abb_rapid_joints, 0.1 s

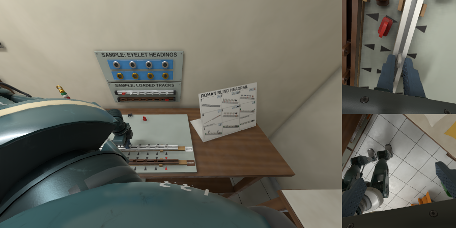R joints 168 73 -124 120 -50 115 -131, 267 -329 491, 0 0 -100, 0 -100 0, 110. L joints 83 108 -125 124 66 -55 -26, 202 451 69, 1 0 -100, 75 66 0, 14. Torso joints 481. Base. Head 40 43. Camera 93 53 615, 56 47 -68, 64 -77 0
T_ROB_R: MoveAbsJ [168.3,72.7,-124.4,119.8,-50.3,115.5,-130.6], vmax, fine, tool0;
T_ROB_R: g_MoveTo 110.0;
T_ROB_L: MoveAbsJ [83.2,107.7,-124.9,123.7,65.9,-54.7,-26.0], vmax, fine, tool0;
T_ROB_L: g_MoveTo 14.1;
Set_torso [481.3];
Set_base [0.0,0.0,0.0];
Set_head [39.9,42.9];

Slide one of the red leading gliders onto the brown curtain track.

T_ROB_R: MoveAbsJ [168.3,72.6,-124.4,119.8,-50.3,115.4,-130.6], vmax, fine, tool0;
T_ROB_L: MoveAbsJ [83.6,108.1,-119.9,123.1,70.2,-58.7,-30.3], vmax, fine, tool0;
T_ROB_L: g_MoveTo 17.1;
Set_base [0.0,0.1,0.0];
Set_head [39.8,42.9];
